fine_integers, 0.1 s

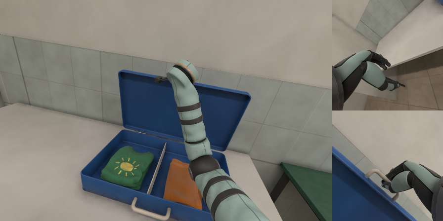R 610 -514 442, 50 -60 -63, 39 -49 78, 0, tips 13 38 102, 17 43 103, 3 42 102. L 561 368 220, 17 -3 -99, -93 33 -17, 44, tips 12 -11 104, 18 -67 105, 3 -68 105. Base. Head -40 14. Camera 186 -61 546, 67 -62 -40, -63 -77 14
61026,-51413,44195,21449,7588,3832,0,1264,3815,10247,1729,4294,10322,325,4160,10209,56087,36801,21968,-17345,24621,-1815,4400,1226,-1081,10429,1796,-6728,10522,306,-6754,10524,0,0,0,-6983,2456

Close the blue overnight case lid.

59582,-49694,44023,21549,7561,3683,2,1766,6004,9097,1631,2691,9519,391,3835,10039,55982,36830,22002,-17347,24622,-1845,4420,1238,-1056,10429,1792,-6747,10523,309,-6760,10520,4,-5,5,-6962,2466
